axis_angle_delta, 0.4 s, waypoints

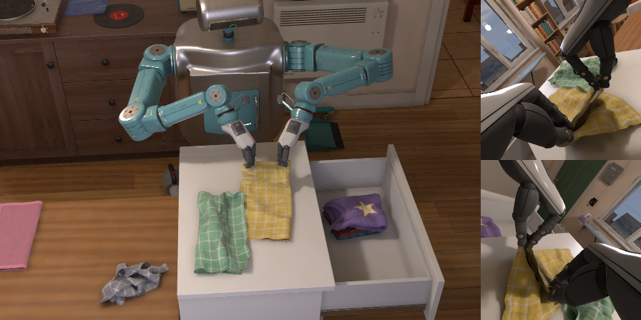R 520 44 298, 8 14 -99, 90 41 13, 0, tips 15 38 126, 22 50 126, 4 50 126. L 524 146 299, 8 -14 -99, -90 41 -13, 0, tips 15 -38 125, 21 -50 125, 4 -49 126. Base. Camera 2040 -29 1600, -76 2 -65, 5 100 -2

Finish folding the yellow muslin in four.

right position: 7.9 -0.6 3.9; rotation: -0.03 -1.00 -0.04 0.1; thumb: 0.0 1.0 -0.3; index: -0.1 -0.6 -0.2; middle: 0.0 -0.3 -0.1
left position: 8.1 -0.6 3.9; rotation: 0.95 0.28 0.12 0.1; thumb: 0.1 -0.9 -0.3; index: -0.1 0.6 -0.2; middle: 0.0 0.3 -0.1
base: 0.0 0.0 0.0
